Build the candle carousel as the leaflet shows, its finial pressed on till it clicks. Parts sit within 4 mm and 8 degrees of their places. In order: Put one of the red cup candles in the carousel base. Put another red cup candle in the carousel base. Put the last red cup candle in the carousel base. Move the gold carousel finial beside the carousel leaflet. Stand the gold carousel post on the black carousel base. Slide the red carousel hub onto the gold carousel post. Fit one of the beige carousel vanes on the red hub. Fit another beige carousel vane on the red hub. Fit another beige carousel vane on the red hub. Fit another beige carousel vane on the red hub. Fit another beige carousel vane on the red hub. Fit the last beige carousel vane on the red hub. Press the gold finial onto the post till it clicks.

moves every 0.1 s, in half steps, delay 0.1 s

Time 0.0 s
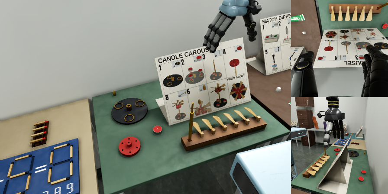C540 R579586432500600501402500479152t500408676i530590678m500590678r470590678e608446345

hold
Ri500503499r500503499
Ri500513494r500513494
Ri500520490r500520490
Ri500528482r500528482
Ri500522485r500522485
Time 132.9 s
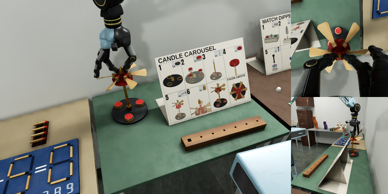C540 R466600420495600502400495495013t500481675i530595676m500517679r470594676e549470361

Rt500497500i500504498m500503500r500504498
Rt500494500i500512494m500506500r500512494
R502492500t500493500i500520489m500506500r500516491
R502480500t500498500i500520488m500501500r500520488
R500466500t500497500i500516489m500502500
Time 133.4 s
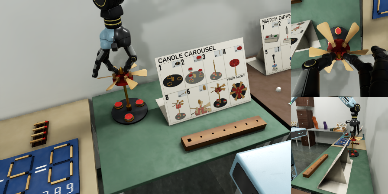C540 R466600420495600501400495495022t500476675i530606671m500522678r470603671e549470361

R500456500t500495500i500510491m500505500r500514490
R500442500t500492500i500507494m500509500r500510493
R500428500t500489500i500504496m500511500
R500424498t500488500m500511500
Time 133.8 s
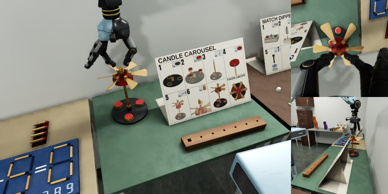C540 R466588420495600502400495495034t500470676i530621661m500528678r470623658e552465357

R500428498t500488500m500511500
R500440500t500492500i500505496
R500456502
R500476500i500504496
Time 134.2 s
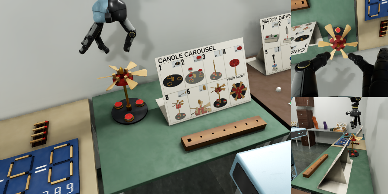C540 R466575420495600502400495495056t500459676i530621660m500539678r470625657e554462354

R500492500i500501499
hold
hold
hold
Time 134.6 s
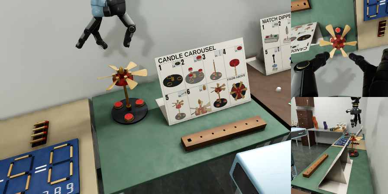C540 R466572420495600501400495495059t500457676i530625656m500540678r470624657e555461353

hold
hold
hold
hold
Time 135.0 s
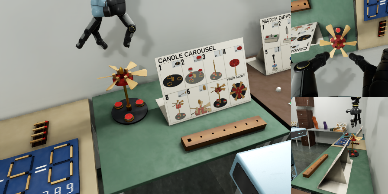C540 R466572420495600501400495495059t500457676i530625657m500540678r470624657e555461353

hold
hold
hold
hold
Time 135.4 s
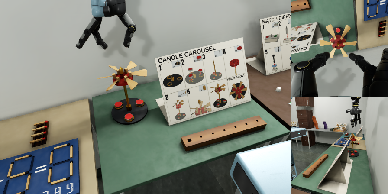C540 R466572420495600501400495495059t500457676i530625657m500540678r470624657e555461353

done
